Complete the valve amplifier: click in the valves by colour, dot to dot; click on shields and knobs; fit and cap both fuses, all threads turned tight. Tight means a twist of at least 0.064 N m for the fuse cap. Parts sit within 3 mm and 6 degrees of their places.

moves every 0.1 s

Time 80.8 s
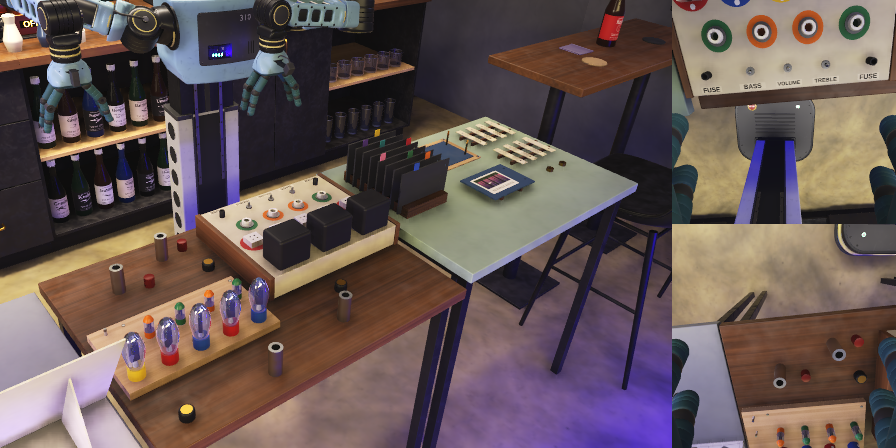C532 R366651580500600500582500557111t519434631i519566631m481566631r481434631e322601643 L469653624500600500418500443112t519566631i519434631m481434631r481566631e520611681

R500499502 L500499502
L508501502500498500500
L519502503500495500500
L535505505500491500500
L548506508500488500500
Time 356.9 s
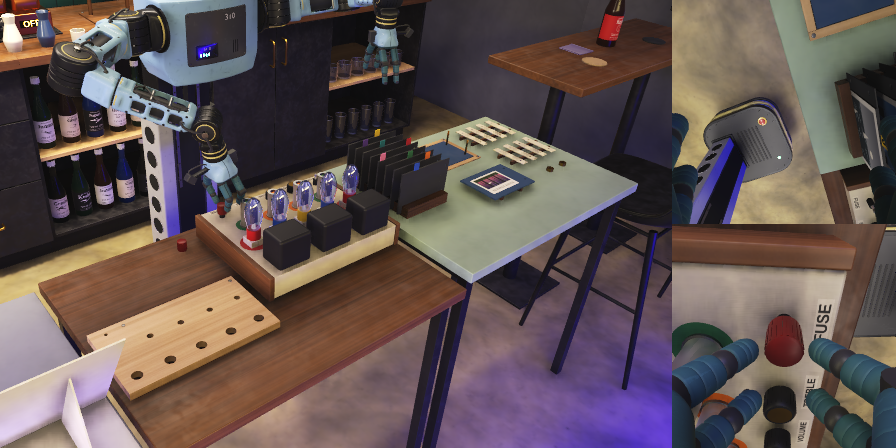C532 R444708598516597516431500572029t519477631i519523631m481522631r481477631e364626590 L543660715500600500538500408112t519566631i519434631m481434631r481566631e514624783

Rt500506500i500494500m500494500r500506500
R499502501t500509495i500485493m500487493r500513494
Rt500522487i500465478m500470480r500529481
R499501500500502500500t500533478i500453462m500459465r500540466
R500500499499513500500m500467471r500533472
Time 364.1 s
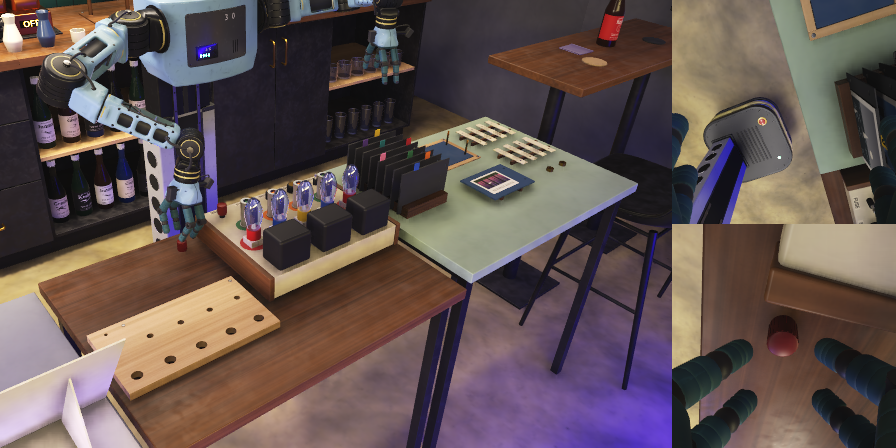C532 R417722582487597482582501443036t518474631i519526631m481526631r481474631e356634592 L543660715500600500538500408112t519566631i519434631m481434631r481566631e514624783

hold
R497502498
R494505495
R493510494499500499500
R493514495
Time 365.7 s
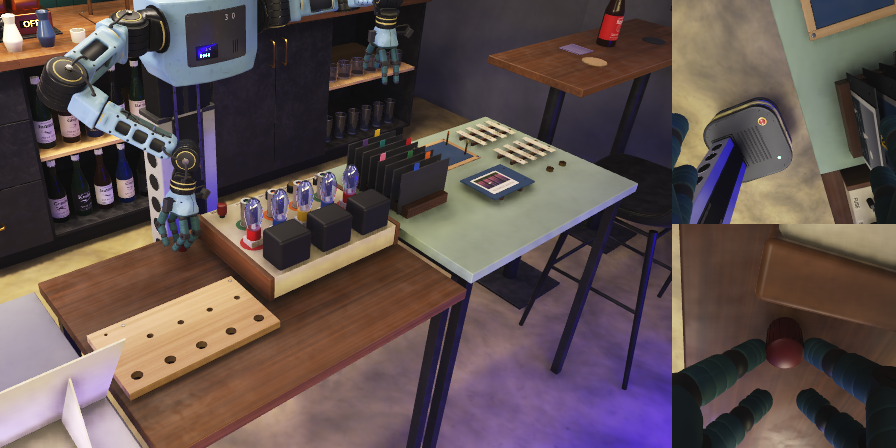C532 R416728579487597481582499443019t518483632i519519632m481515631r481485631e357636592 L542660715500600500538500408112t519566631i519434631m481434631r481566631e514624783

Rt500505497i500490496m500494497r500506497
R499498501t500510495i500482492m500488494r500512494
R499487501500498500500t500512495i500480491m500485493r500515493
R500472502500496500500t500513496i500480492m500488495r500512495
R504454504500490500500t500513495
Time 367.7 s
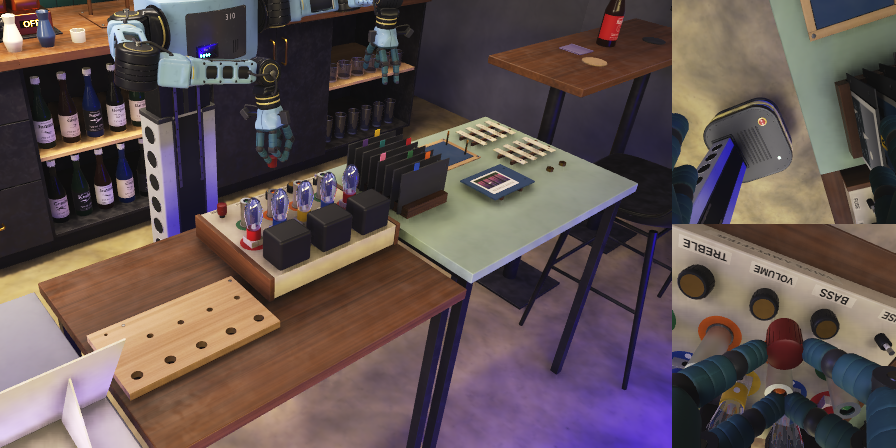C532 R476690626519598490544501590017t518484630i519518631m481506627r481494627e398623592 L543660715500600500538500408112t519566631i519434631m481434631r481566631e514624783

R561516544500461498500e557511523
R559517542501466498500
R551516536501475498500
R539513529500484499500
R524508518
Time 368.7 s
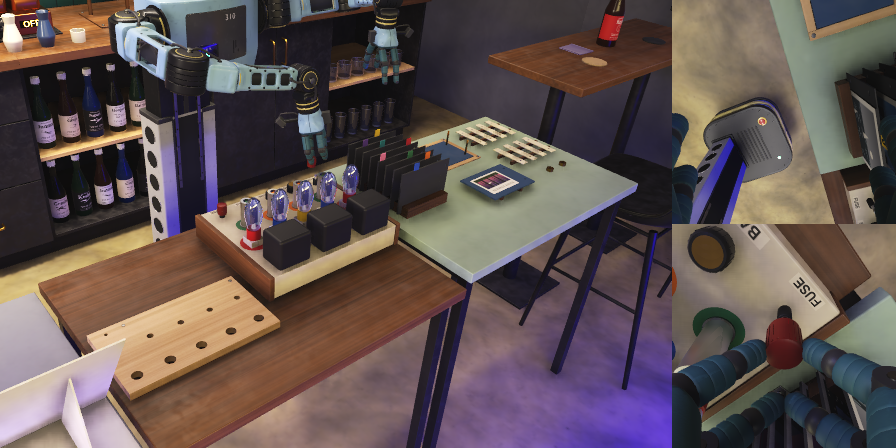C532 R499697644523597499503500600018t518483631i519518631m481507628r481493628e422629606 L543660715500600500538500408112t519566631i519434631m481434631r481566631e514624783

hold
Ri500490497
R497500499
hold
hold
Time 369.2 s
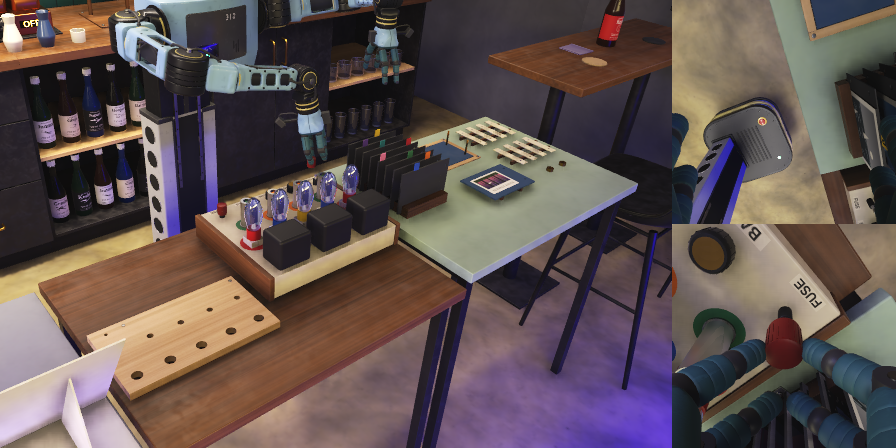C532 R499697644523597499503500600018t518483631i519518631m481509628r481491628e422629606 L543660715500600500538500408112t519566631i519434631m481434631r481566631e514624783

hold
R499499500
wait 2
R506506500499500500500
R512513500
R511518500
R506518500t500507498i500489496m500499500r500501500
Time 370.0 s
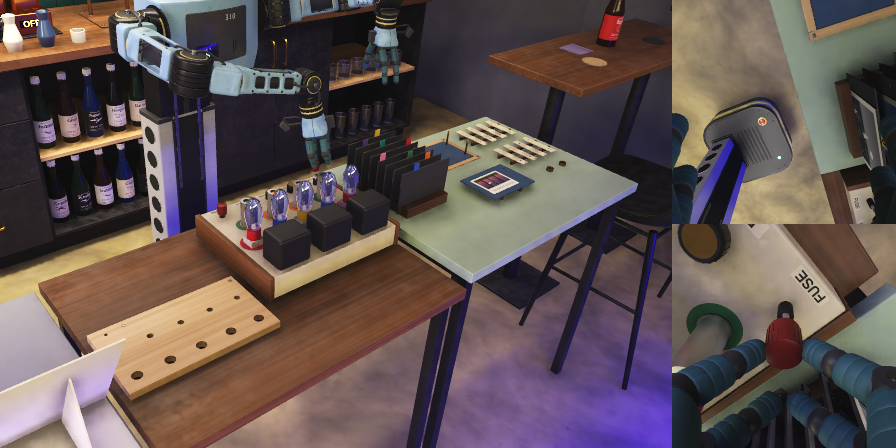C532 R502700644522597498503501600018t518483631i519518631m481509628r481491628e424631608 L543660715500600500538500408112t519566631i519434631m481434631r481566631e514624783

R501516500t500508497i500487495m500497499r500503499
R499514500
R498513500
R498512500t500506499i500490497m500501501r500499501
hold
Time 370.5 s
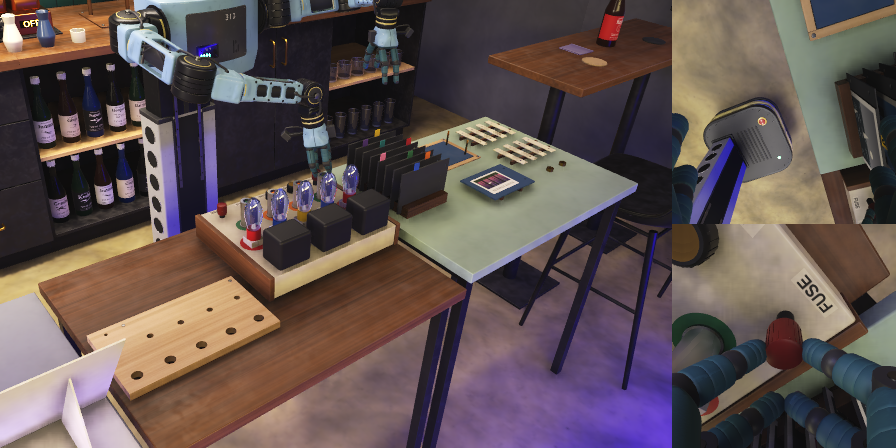C532 R503707644522597498503501600018t518483631i519518631m481508628r481493628e425635609 L543660715500600500538500408112t519566631i519434631m481434631r481566631e514624783

R499503500
Rt500507497i500488496m500499499r500501499
Rt500509497i500486495m500497498r500503498
Rt500510496i500484494m500495497r500505497
Rt500511496i500482493m500494497r500506497
R499501499500507500500t500513495i500479491m500492496r500508496e504498503
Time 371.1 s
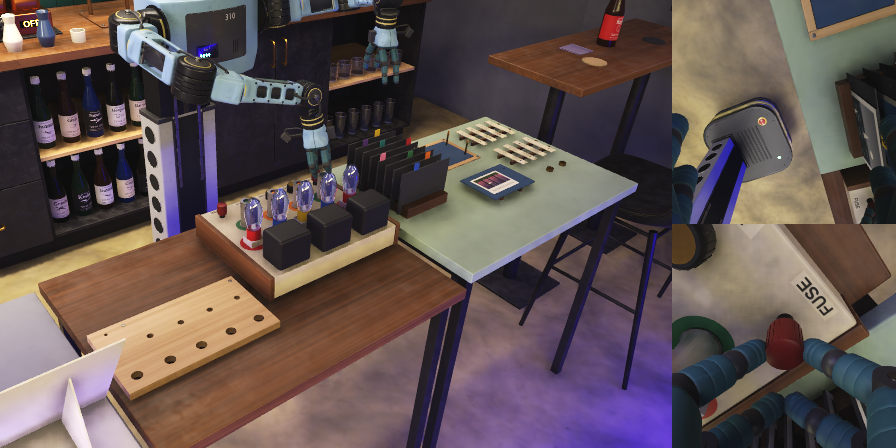C532 R503708644522597498503501600017t518484631i519517631m481507627r481494627e425635609 L543660715500600500538500408112t519566631i519434631m481434631r481566631e514624783

R499501498500519500500
R498501496500536500500
R497501494500552500500i500480492m500493497
R495501493499564500500e512500513
R493501494499570500500
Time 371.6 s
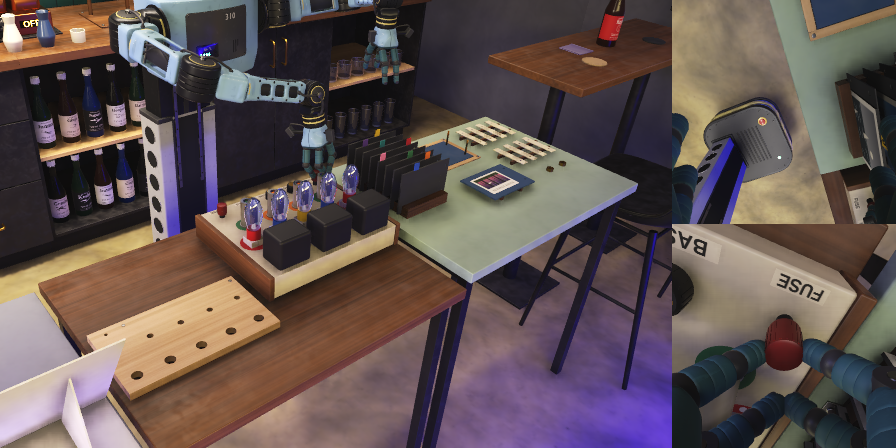C532 R502708642518598487554501584016t518484631i519517631m481506627r481494627e428635612 L543660715500600500538500408112t519566631i519434631m481434631r481566631e514624783

R492500495499572500500
R491500496499572499500
R491500498499572499500e511508517
R490500500499572500500e512508518
R491500502500573500500e512508518
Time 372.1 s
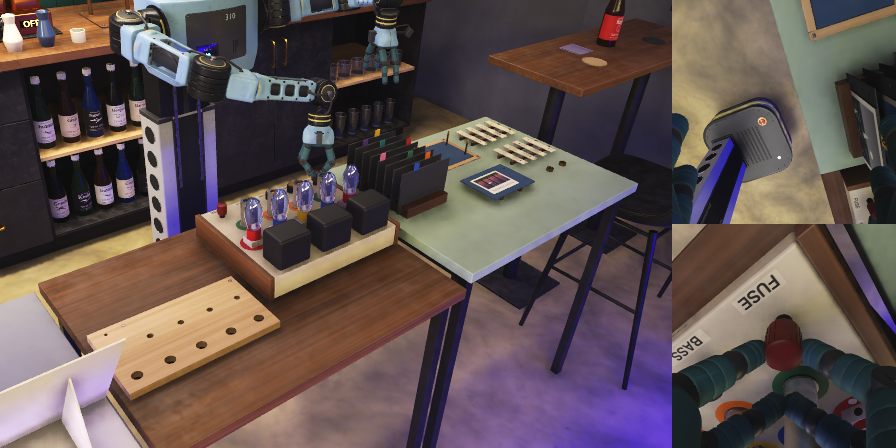C532 R499708640498597478600501495016t518483631i519516630m481506627r481494627e432638619 L543660715500600500538500408112t519566631i519434631m481434631r481566631e514624783

R491500504500573500500e508509515
R492500505499573500500e505510513
R493500507499572500500e504509510
R495500508499572500500e502508507
R497500508500572500500e498508502
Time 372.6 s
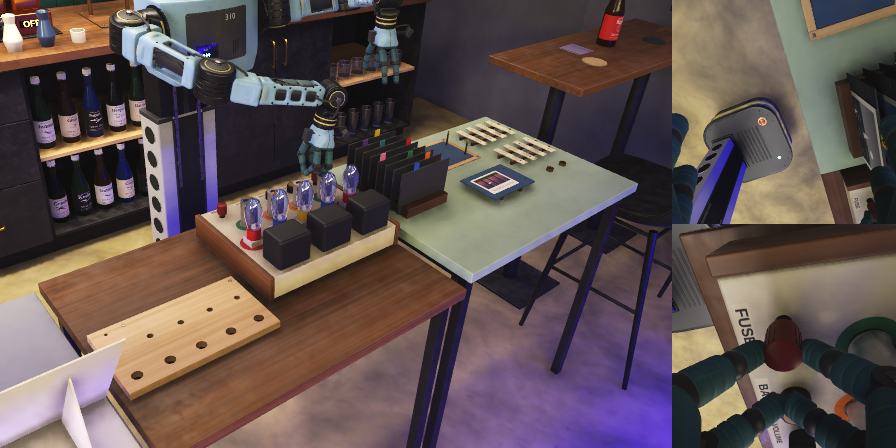C532 R495708642479597491545501411016t518483631i519516630m481506627r481494627e434641624 L543660715500600500538500408112t519566631i519434631m481434631r481566631e514624783

R498500509500572500500e496509498
R500500509500572500500e493509494
R501500508500567500500e493509492
R502500506500557500500e491507491
R502500504500541500500
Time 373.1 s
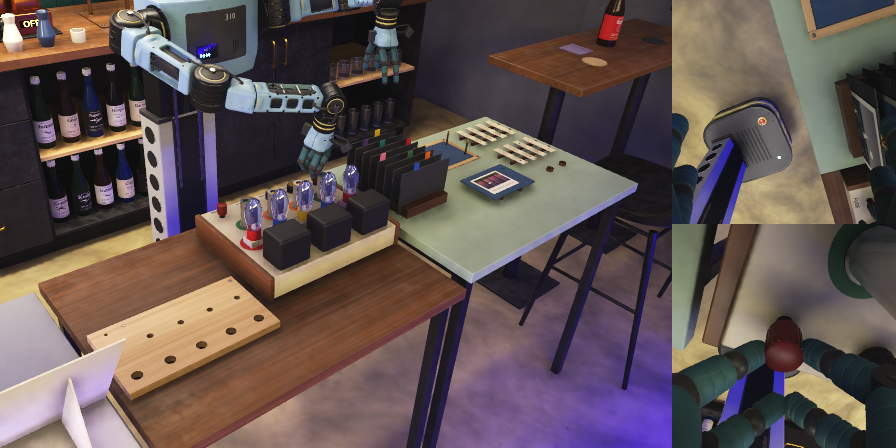C532 R495708646481597512450501413016t518484631i519516631m481506627r481494627e432645621 L543660715500600500538500408112t519566631i519434631m481434631r481566631e514624783

R501500502501523500500
hold
hold
R499500500500501500500
hold
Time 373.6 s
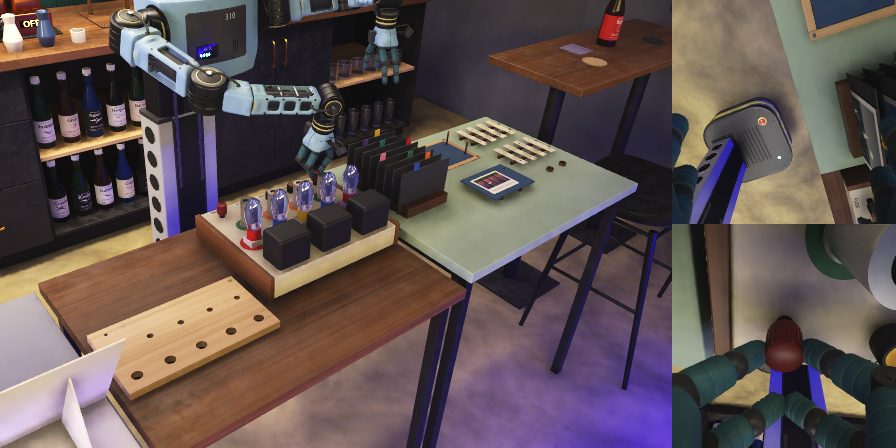C532 R496708647484597516434501425016t518484631i519516631m481506627r481494627e430646620 L543660715500600500538500408112t519566631i519434631m481434631r481566631e514624783

hold
Rt501509497i499485495m500495498r500505498
R498500500t500503499i500495498m500498499r500502499
R498499500t500499500i500501500m500501500r500499500
R498497500500498500500t500497500i500503500m500503500r500497500
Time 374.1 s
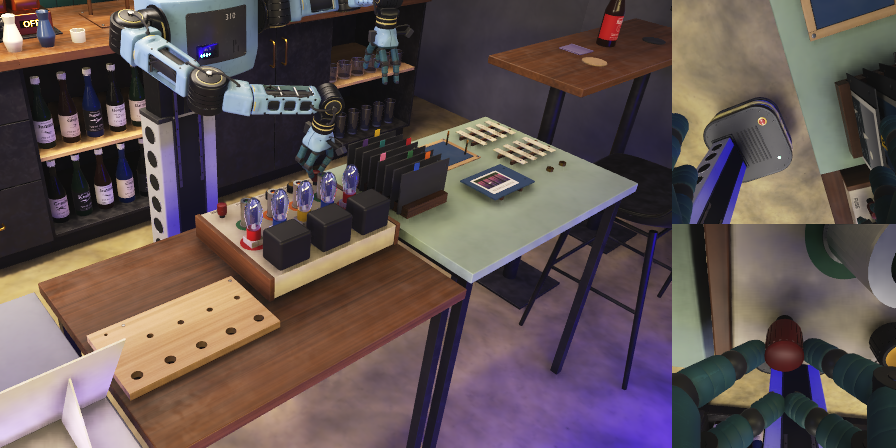C532 R496708647484597516434501425019t518482631i519518631m481507627r481493627e430646620 L543660715500600500538500408112t519566631i519434631m481434631r481566631e514624783

R498494498501487502500t500495500i500505500m500505500r500495500
R498491497501473503500t500494500i500506500m500511502r500489502
R497489495501455505500t500496500i500503500m500512503r500488503
R497489494501441505500m500510503r500490503
R498492493501433504500m500507502r500493502
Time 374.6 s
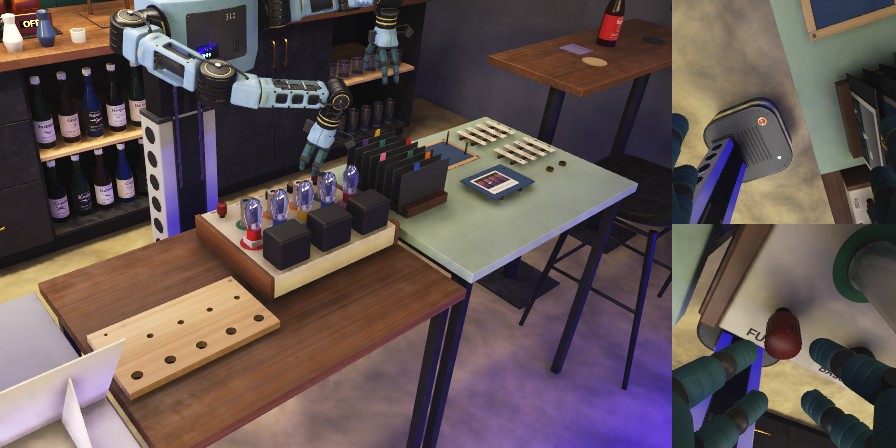C532 R495705645473596505483500402030t518477631i519523631m481520630r481481630e435643625 L543660715500600500538500408112t519566631i519434631m481434631r481566631e514624783

R499495492500429503500e509488513
R500498492500428501500e506488504
R501499492500428501500
R502499493500428500500t501500500
R504499494500428500500
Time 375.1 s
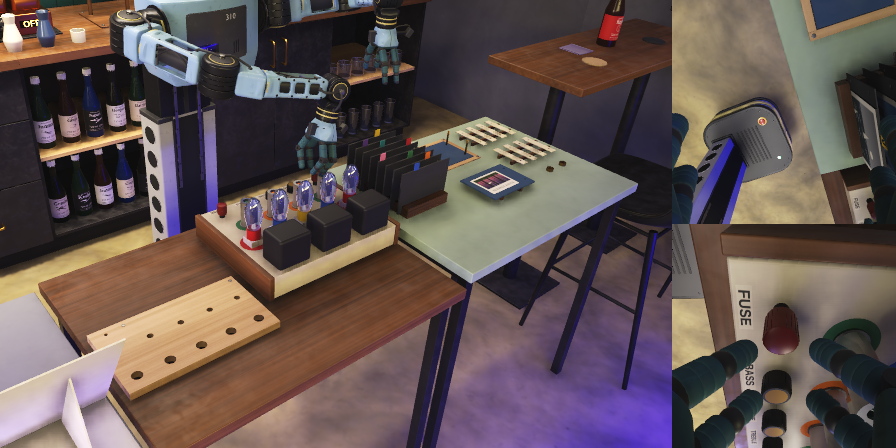C532 R496704641479596479570500429030t518477631i519523631m481522631r481478631e436638626 L543660715500600500538500408112t519566631i519434631m481434631r481566631e514624783

R505499496500428500500e491488482
R506499498500428500500
R506500500500429501500r500499500
R506500501500429501500
R506499502500428500500e482491477
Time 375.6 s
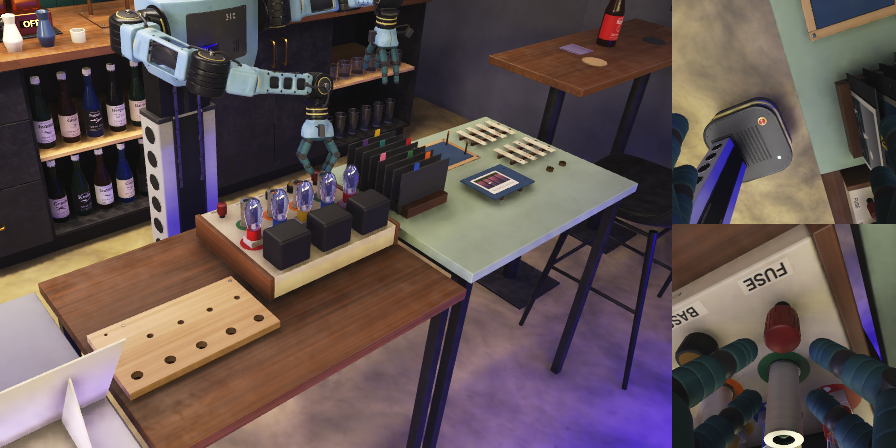C532 R500704640507596472597500526030t519477631i519523631m481523631r481477631e432634617 L543660715500600500538500408112t519566631i519434631m481434631r481566631e514624783

R506499504500428500500e483491479
R504499506500428500500e482493480
R503499507500428500500e482498482
R501499508500428500500e483500484
R500500508500428500500e486504488
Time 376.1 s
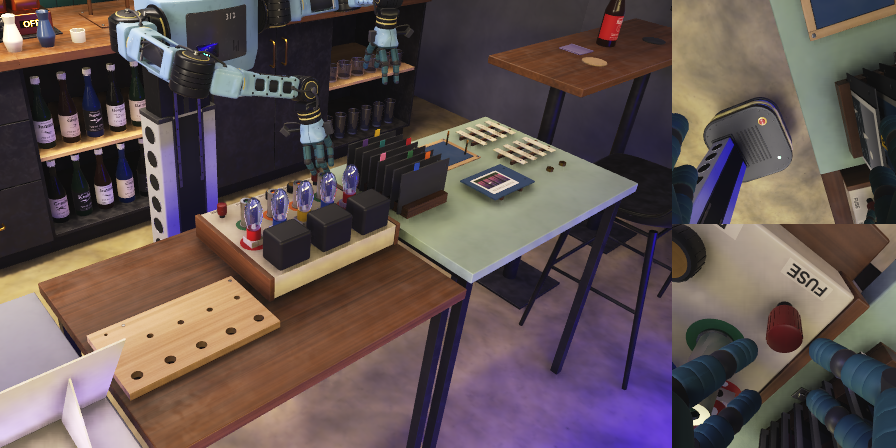C532 R503704643528596496514500599030t519477631i519523631m481523631r481477631e424631608 L543660715500600500538500408112t519566631i519434631m481434631r481566631e514624783

R499500508500428500500e490506492
R498501508500428500500e495509497
R496503507499428502500e503511504
R495506507498430503500e511511511
R494507507497438503500
